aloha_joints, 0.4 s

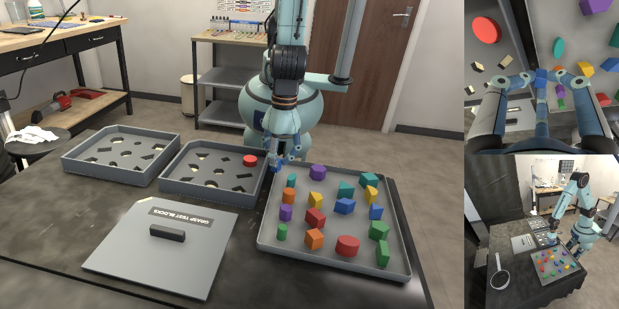R joints -9 25 120 -2 27 -41, 397 69 861, 1 1 -100, 63 78 1, 20, tips 0 -19 146, 15 9 146, -15 9 146. Torso joints 265. Base. Camera 1091 143 1280, -83 -23 -51, -29 96 3
[-0.158, 0.434, 2.088, -0.033, 0.463, -0.709, 0.14, 0.000, -0.019, 0.146, 0.015, 0.009, 0.146, -0.015, 0.009, 0.146, 0.265, 0.000, 0.000, 0.000]

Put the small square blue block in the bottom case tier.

[0.058, 0.359, 2.259, 0.028, 0.365, -0.782, 0.04, 0.000, -0.010, 0.142, 0.004, 0.001, 0.140, -0.006, 0.003, 0.141, 0.265, 0.000, 0.000, 0.000]
